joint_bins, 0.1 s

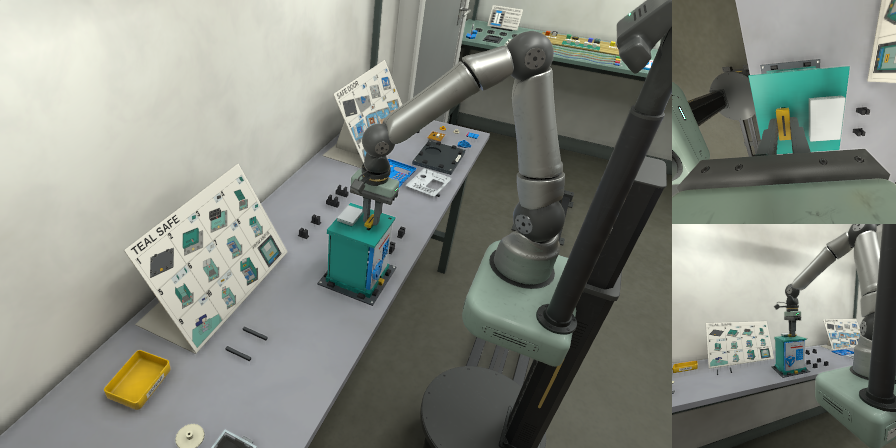R joints 30 16 56 120 -17 52 -54, 420 131 216, 0 0 -100, 100 0 0, 17. Torso joints 522. Camera 50 1105 989, 35 -71 -61, -89 -46 3

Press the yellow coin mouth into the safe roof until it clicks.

127 129 127 129 126 126 130 0 128
